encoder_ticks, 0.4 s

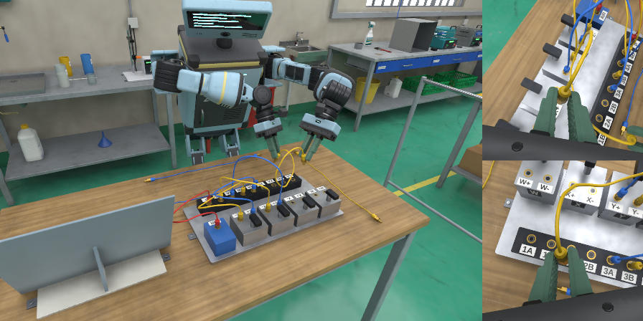R joints 129 9 -106 91 -106 64 53, 576 43 154, 50 16 -85, 54 -82 17, 14. L joints 119 16 -85 48 -71 67 -39, 713 69 223, 27 -53 -80, -92 -39 -5, 14. Torso joints 431. Base. Camera 1397 -419 696, -79 32 -52, 35 94 4
3514,2154,847,3084,842,2774,2648,14,3404,2231,1079,2591,1245,2809,1604,14,431,0,0,2048

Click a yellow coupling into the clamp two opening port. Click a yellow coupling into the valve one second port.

3473,2143,817,3112,618,2713,2924,0,3292,2230,1118,2595,1256,2650,1576,0,430,0,0,2048
